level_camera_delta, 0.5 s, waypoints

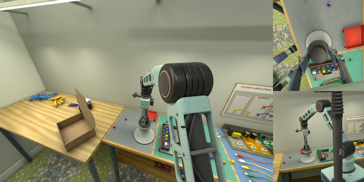R 59 507 538, 0 100 0, 27 0 96, 69. Camera 673, 0 47 88, 100 0 0

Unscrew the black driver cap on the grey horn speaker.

R500499499500581499476
